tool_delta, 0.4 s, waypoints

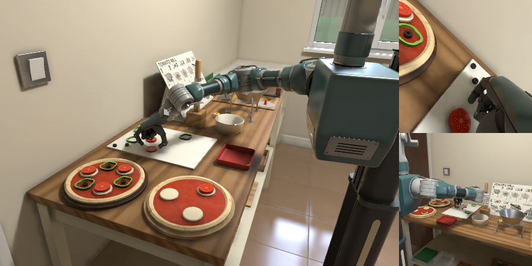R -159 480 902, 0 100 0, -97 0 23, 37, tips 15 12 112, 15 83 114, 7 44 74, -10 40 66, -21 39 59. Base. Camera 507, 2 42 91, 100 -4 0

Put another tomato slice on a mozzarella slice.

R499501515500500499492t501505494i501495494m500500499r500500499l500500499 B500500500
